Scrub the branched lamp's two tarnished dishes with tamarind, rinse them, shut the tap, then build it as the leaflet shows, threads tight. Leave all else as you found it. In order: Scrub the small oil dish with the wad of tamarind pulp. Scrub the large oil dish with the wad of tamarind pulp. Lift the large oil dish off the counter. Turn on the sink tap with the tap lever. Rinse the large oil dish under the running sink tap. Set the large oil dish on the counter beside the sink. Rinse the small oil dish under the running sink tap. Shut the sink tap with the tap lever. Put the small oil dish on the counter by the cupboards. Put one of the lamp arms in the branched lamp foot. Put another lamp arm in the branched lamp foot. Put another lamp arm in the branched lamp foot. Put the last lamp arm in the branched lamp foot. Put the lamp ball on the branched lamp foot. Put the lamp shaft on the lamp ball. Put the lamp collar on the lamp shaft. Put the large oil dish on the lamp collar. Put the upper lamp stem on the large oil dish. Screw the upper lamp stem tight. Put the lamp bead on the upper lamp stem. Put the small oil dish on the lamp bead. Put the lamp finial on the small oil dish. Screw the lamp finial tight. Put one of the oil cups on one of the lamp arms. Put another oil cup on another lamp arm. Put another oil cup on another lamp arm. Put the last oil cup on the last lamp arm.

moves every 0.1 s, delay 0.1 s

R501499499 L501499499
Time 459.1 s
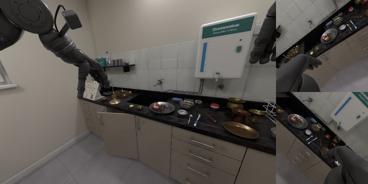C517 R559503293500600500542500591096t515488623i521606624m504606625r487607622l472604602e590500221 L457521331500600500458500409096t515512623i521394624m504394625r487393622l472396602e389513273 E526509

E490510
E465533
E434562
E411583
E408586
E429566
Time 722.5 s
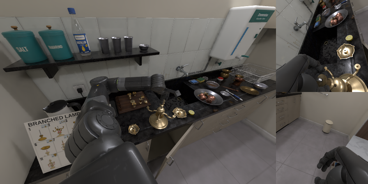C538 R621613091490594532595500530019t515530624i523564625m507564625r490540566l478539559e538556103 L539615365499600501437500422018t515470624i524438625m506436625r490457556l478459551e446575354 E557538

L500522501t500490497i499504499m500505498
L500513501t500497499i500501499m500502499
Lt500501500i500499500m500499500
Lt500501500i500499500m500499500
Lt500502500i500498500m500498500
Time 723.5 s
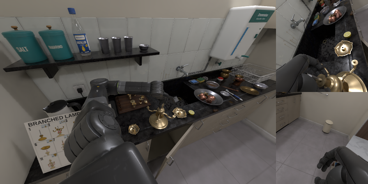C538 R621613091490594532595500530019t515530624i523564625m507564625r490540566l478539559e538556103 L539621365499600501437500422034t515478624i524429625m506428625r490458558l478460554e445576354 E557538

Lr500503504l501501504
Lr500502503l501501504
Lr500501503
hold
Lr500500502
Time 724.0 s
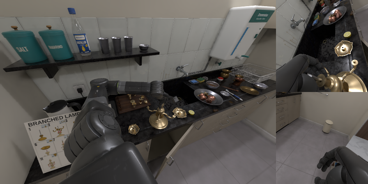C538 R621613091490594532595500530019t515530624i523564625m507564625r490540566l478539559e538556103 L539621365499600502437500422035t515478624i524428625m506428625r490461564l479461559e445576354 E557538

Lr500499502
L500494502
L498482502
L488475503500496500500t500505500i500495500m500495500
L471479506499491499500t500509500i500491500m500491500
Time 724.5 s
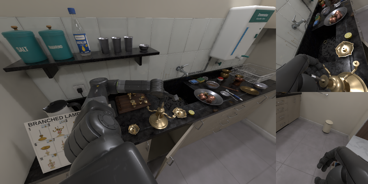C538 R621613091490594532595500530019t515530624i523564625m507564625r490540566l478539559e538556103 L537615365499600502438501421037t515479624i524427625m506427625r490460566l479461559e444574354 E557538

L456487509498486498500
L446493511498483498500
L444497510498482498500
L443498511498481498500
L443498511498481498500e468442467
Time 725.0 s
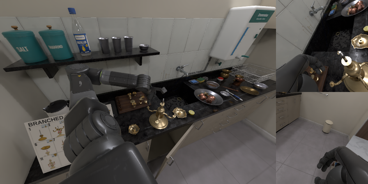C538 R621613091490594532595500530019t515530624i523564625m507564625r490540566l478539559e539556103 L513611369503600500462501408053t515487624i524419625m506419625r490460566l479461559e425548345 E557538

L443499512498480498500
L446502513499481497500
L447506514499480497500
L451509515500480497500
L454511517500480498500
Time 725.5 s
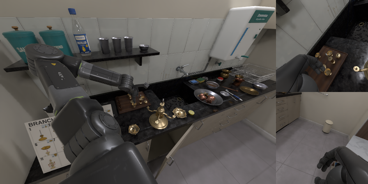C538 R621614091490594532595500530019t515530624i523564625m507564625r490540566l478539559e539557104 L487613375508600500495500400053t515487624i524419625m506419625r490460566l479461559e414530330 E557538

L458515518500480498500
L462518519500480498500
L465521519501480498500
L469524520501480498500
L474525521501480499500
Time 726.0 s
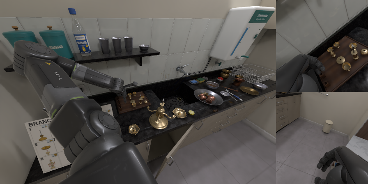C538 R621614091490594532595500530019t515530624i523564625m507564625r490540566l478539559e539557103 L468622383512599504528500404053t515487624i524419625m506419625r490460566l479461559e413530328 E557538

L480525522501480499500
L486525523502480499500
L493525524501480499500
L500524525501480499500
L507524526501480500500
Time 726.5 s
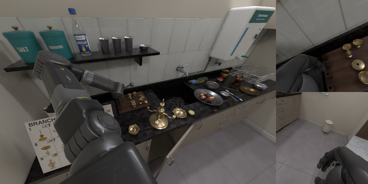C538 R621614091490594532595500530019t515530624i523564625m507564625r490540566l478539559e539557103 L462635394512599510558501419053t515487624i524419625m506419625r490460566l479461559e417541337 E557538

L513524526501480500500
L520523527500480500500
L525523528500480500500
L530522528500480500500
L531522529500481500500
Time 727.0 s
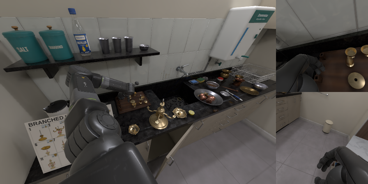C538 R621613091490594532595500530019t515530624i523564625m507564625r490540566l478539559e539557103 L471646407509599513582501443053t515487624i524419625m506419625r490460566l479461559e431561349 E557538

L532522528500481500500
L528519525500483500500
L523515519500486500500
L514509512501491500500
L507504506
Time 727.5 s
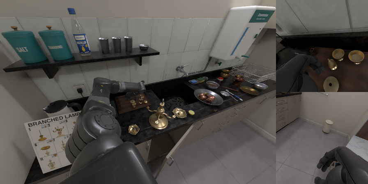C538 R621613091490594532595500530019t515530624i523564625m507564625r490540566l478539559e538557103 L482654418505599514594500466053t515487624i524419625m506419625r490460566l479461559e449577355 E557538

hold
hold
hold
L500509500
L499518499
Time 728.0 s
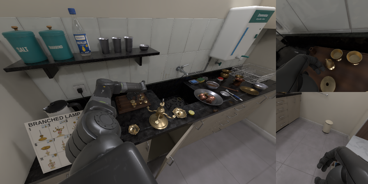C538 R621614091490594532595500530019t515530624i523564625m507564625r490540566l478539559e538557103 L483655418505599515594500467053t515487624i524419625m506419625r490460566l479461559e450578355 E557538

L499523499499500500500
L500519500
L501512501
hold
hold
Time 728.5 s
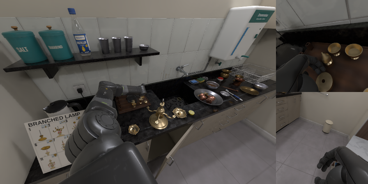C538 R621614091490594532595500530019t515530624i523564625m507564625r490540566l478539559e538557103 L482663418505599515594500467053t515487624i524419625m506419625r490460566l479461559e453581354 E557538

Lt500496500i500503500m500503500
Lt500494500i500505500m500505500
Lt500494500i500505500
Lt500495500i500505500m500505500
Lt500501500i500505500m500505500
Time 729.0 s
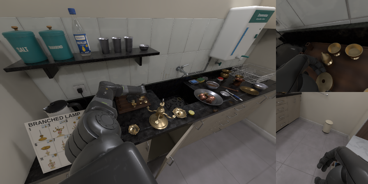C538 R621614091490594532595500530019t515530624i523564625m507564625r490540566l478539559e538557103 L482663418505599515594500467043t515482625i524424625m507423625r490460566l479461559e453581354 E557538

Li500501500m500505500
Lm500505500
Lm500505500
L501501500t500496500i499503500m500501500
Lt501489498i499506499m499503499r500500498l500500499
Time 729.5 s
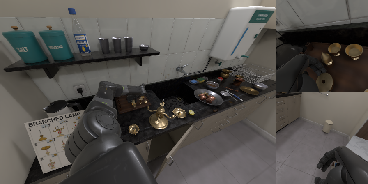C538 R621614091490594532595500530019t515530624i523564625m507564625r490540566l478539559e538557103 L482663418505599515594500467043t515484625i524426626m507427625r490460566l479461559e453581354 E557538

Lt501482497i499509498m499506498r500500497l501500497
Lt501482497i499509498m499508498
Lt501483497i499510498m500509498r500500497l501499497
Lr500500497
Ll500500498
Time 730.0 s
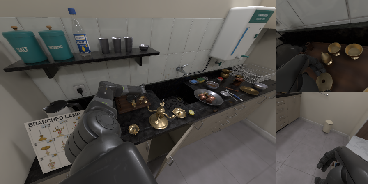C538 R621614091490594532595500530019t515530624i523564625m507564625r490540566l478539559e538557103 L482663418505599515594500467039t515481624i524427625m506427625r490460562l479460555e452581354 E557538

Lr500500497l500500498
hold
Lr500499497l500499498
L501494501
L501482501500501500500
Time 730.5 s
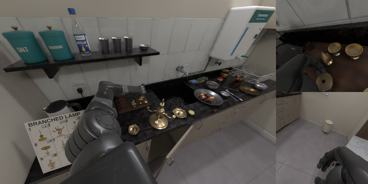C538 R621614091490594532595500530019t515530624i523564625m507564625r490540566l478539559e538557103 L482662418505599514594500467039t515481624i524427625m506427625r490459558l479459553e452581354 E557538

L504468499500504500500r500499499l500499498
L509458495500510500500
L514455491499515500500
L517454489499518501500r499499499
L519457487499520501500
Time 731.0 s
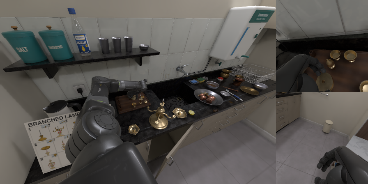C538 R621613091490594532595500530019t515530624i523564625m507564625r490540566l478539559e538557103 L487644414507599513587500451039t515481624i524427625m506427625r490458557l478459551e444572354 E557538

L520458486499520500500
L521461485499520500500
L522463483499520500500
L522468481499520500500
L523471478500520500500
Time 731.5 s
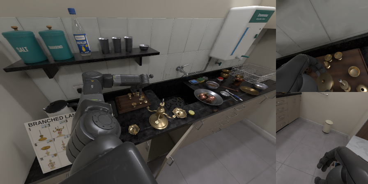C538 R621613091490594532595500530019t515530624i523564625m507564625r490540566l478539559e538557103 L497625406510599509565500424039t515481624i524427625m506428625r490458556l478458551e437564352 E557538

L525475476500520500500
L527478474500520500500
L528480474500520499500
L528481473500520499500
L529480473500520499500
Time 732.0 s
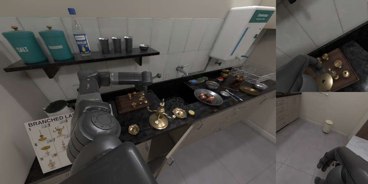C538 R621614091490594532595500530019t515530624i523564625m507564625r490540566l478539559e538557103 L510615393513599506537500407039t515481624i524427625m506428625r490458556l478458551e435562352 E557538

L531480473499520499500
L533480474499520500500
L534480474500520500500e511501506
L534481474500520499500t500483497r500499499
L534480474500520499500
